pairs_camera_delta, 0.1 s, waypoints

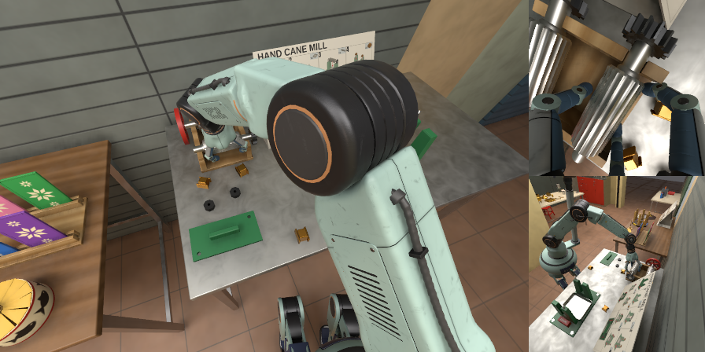R -119 -94 715, 6 24 97, 32 92 -24, 79, tips 0 -47 147, 41 24 147, -41 24 147. Base. Camera 593, 0 -57 -82

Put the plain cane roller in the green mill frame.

position x=+0 y=+0 z=+0 rotation rx=+0.0 ry=+0.0 rz=-0.1 grip=-26 thumb thumb_x=+0 thumb_y=+14 thumb_z=+0 index index_x=-10 index_y=-7 index_z=+0 middle middle_x=+10 middle_y=-6 middle_z=+0 | base forward=+0 left=+0 turn_left=+0.0
